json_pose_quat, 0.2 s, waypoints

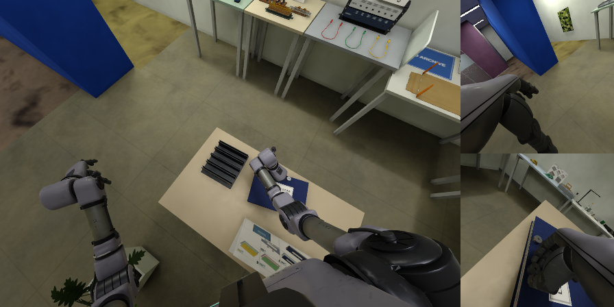R 318 -368 829, 0 0 -100, -81 -59 0, 21, tips 13 25 124, 22 62 125, 5 62 126, -12 43 56, -28 40 51. L 575 432 1112, 14 -6 -99, -92 -39 -11, 96, tips 15 12 123, 26 -105 124, 5 -106 125, -16 -106 122, -40 -102 103. Base. Camera 212 -21 1766, 34 -14 -93, -37 -93 0
{"right": {"position": [0.318, -0.368, 0.829], "rotation": [0.000, -0.892, 0.451, 0.000], "gripper": 0.021, "thumb": [0.013, 0.025, 0.124], "index": [0.022, 0.062, 0.125], "middle": [0.005, 0.062, 0.126], "ring": [-0.012, 0.043, 0.056], "little": [-0.028, 0.040, 0.051]}, "left": {"position": [0.575, 0.432, 1.112], "rotation": [0.014, -0.830, 0.553, -0.075], "gripper": 0.096, "thumb": [0.015, 0.012, 0.123], "index": [0.026, -0.105, 0.124], "middle": [0.005, -0.106, 0.125], "ring": [-0.016, -0.106, 0.122], "little": [-0.040, -0.102, 0.103]}, "base": [0.000, 0.000, 0.000]}

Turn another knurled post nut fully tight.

{"right": {"position": [0.318, -0.368, 0.839], "rotation": [0.000, -0.892, 0.452, 0.000], "gripper": 0.038, "thumb": [0.014, 0.017, 0.124], "index": [0.023, 0.074, 0.125], "middle": [0.005, 0.074, 0.126], "ring": [-0.012, 0.041, 0.061], "little": [-0.028, 0.039, 0.055]}}
